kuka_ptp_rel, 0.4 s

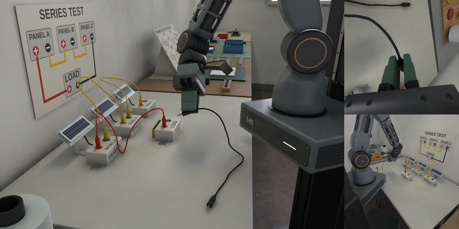R joints 30 15 138 60 49 -39, 376 -38 157, 29 58 -76, 55 54 63, 11. Torso joints 527. Base. Camera 677 650 427, -32 -88 -36, -94 35 -1

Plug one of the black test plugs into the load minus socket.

PTP_REL {A1 15.91, A2 2.02, A3 -0.28, A4 2.79, A5 10.09, A6 16.49}
GRIP(0.0)
